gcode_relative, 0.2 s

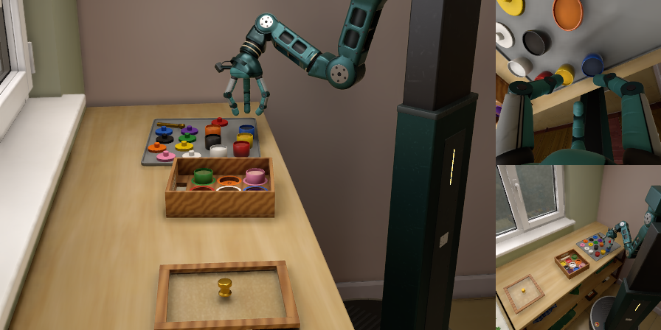R 386 159 101, -14 13 -98, -33 -94 -8, 55, tips 0 -36 152, 31 18 153, -31 18 152. Base. Camera -879 1620 710, 61 -70 -37, -76 -65 0

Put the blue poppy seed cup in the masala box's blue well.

G91 G1 X11.9 Y-12.9 Z-16.5 A0.8 B-0.5 C-3.7 S54.8
